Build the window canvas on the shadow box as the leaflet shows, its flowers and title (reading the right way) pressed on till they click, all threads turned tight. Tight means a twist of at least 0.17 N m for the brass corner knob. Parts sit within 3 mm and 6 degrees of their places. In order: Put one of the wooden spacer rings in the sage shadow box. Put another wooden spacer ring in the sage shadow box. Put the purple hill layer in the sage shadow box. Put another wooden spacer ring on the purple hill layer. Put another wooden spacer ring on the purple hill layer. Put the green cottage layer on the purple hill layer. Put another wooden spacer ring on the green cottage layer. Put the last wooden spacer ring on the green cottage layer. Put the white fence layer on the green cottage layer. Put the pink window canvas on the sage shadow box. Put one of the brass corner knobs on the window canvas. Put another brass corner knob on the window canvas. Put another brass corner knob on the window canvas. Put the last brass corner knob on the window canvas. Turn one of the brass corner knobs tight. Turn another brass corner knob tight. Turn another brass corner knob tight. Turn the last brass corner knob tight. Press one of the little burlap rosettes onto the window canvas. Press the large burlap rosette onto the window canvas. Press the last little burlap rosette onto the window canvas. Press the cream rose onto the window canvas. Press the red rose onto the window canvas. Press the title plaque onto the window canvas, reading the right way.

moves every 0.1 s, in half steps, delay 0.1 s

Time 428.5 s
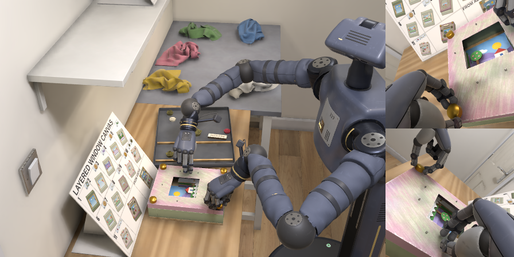C536 R493771559495596473486473405001t515540624i524556625m506556626r490540566l479539560e550723652 L519770515500600500599500512019t515471625i524436626m506437625r490460563l479461557e561719440

L498502500500588498500t500493498i500504499m500502499l500500498
Rt498479503 L496502500500586498500t500492498i499505499r500500497l500499498
L496502500502580500500t500491498i499506499m500503499l501499498
Rt498479503 L496502500502574500500t500490497i499507498r500500497l501499498
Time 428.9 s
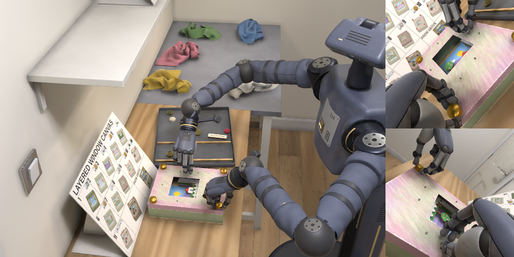C536 R493771559495596473486473405002t515539624i524556625m506556626r490540566l479539560e550723652 L519770515500600499588499452019t516470624i524436626m506437625r490460560l479460554e570714430

L496502500502568500500t500489497m500504499r500499498l500499498e509476491
L496502502502562500500m500504498r499499498
Rt498479504 L496502502500558498500l500499499
L498502502500560498500t500492497i499506498r500499498l500499499
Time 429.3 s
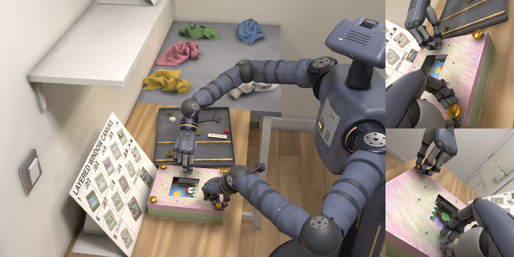C536 R493771559495596473486473405003t515539623i524556625m506556626r490540566l479539560e550723652 L519770515499600500555500417018t516470624i524437626m506437625r490459558l479459552e572709428

L498502502500562500500t500493498i499505498m500502499
L498502502500568500500r500499499
L496500500500576500500
L498502500500584498500i499505499m500503499
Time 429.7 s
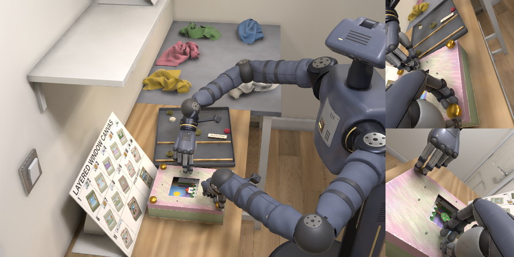C536 R493771559495596473486473405003t515539624i524556625m506556626r490540566l479539560e550723652 L519770515499600499511500401018t515470624i524437625m506437624r490458556l478458551e569711431

L498502500500590498500
L498502500500594500500e445506560
L498502500500596500500
L498500500498592500500
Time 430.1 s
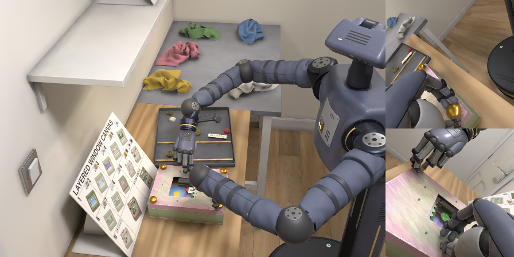C536 R493771559495596473486473405002t516539624i524556625m506556626r490540566l479539560e550723652 L519770515499600500448500415018t515470624i524437625m506436625r490458556l478458551e560714441

L498502500498584500500e455494565
Rt497478503 L498500500498562500500
L498500500498530498500
hold
